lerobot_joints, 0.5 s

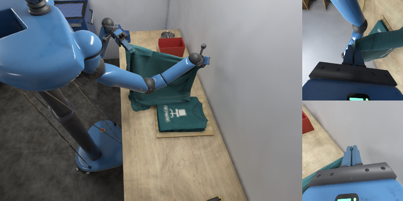R joints 18 41 75 19 -64 131, 801 -389 1200, 82 3 -57, 31 -87 39, 6. L joints -16 17 137 69 -99 54, 378 -85 1335, -1 -96 -30, 20 29 -94, 8. Torso joints 804. Base. Camera -111 -789 1991, 41 42 -81, 74 -67 3
{"right_j1.pos": 18.5, "right_j2.pos": 41.3, "right_j3.pos": 75.1, "right_j4.pos": 18.9, "right_j5.pos": -64.3, "right_j6.pos": 131.1, "right_grip.pos": 7, "left_j1.pos": -16.2, "left_j2.pos": 16.9, "left_j3.pos": 137.2, "left_j4.pos": 68.7, "left_j5.pos": -98.8, "left_j6.pos": 53.5, "left_grip.pos": 9, "t1.pos": 804.4, "forward.pos": 0.0, "left.pos": 0.0, "turn_left.pos": 0.0}

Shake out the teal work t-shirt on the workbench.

{"right_j1.pos": 22.2, "right_j2.pos": 39.8, "right_j3.pos": 77.7, "right_j4.pos": 21.8, "right_j5.pos": -66.6, "right_j6.pos": 128.0, "right_grip.pos": 6, "left_j1.pos": -23.2, "left_j2.pos": 15.9, "left_j3.pos": 139.2, "left_j4.pos": 62.6, "left_j5.pos": -96.4, "left_j6.pos": 55.6, "left_grip.pos": 7, "t1.pos": 804.4, "forward.pos": 21.2, "left.pos": 30.1, "turn_left.pos": 0.0}
